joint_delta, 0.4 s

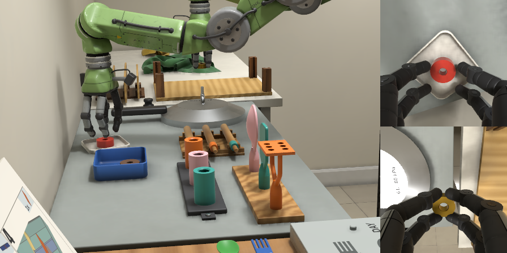R joints -3 -31 85 55 127 139 -160, 453 -181 930, 0 0 -100, 34 -94 0, 3, tips 19 -9 146, 18 10 145, -18 10 146, -18 -10 145. L joints 9 22 20 59 135 126 32, 584 275 847, -1 0 -100, 7 100 0, 35, tips 18 26 146, 18 -25 146, -18 -25 147, -18 25 147. Torso joints 748. Base. Camera -9 1637 1236, 26 -93 -26, -97 -26 -4

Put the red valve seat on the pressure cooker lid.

R500500500500500500500497t498508496i504489495m504489495r504510496 L498506465493537435540487t500494500i500508500m500508500r500492500 B500500500
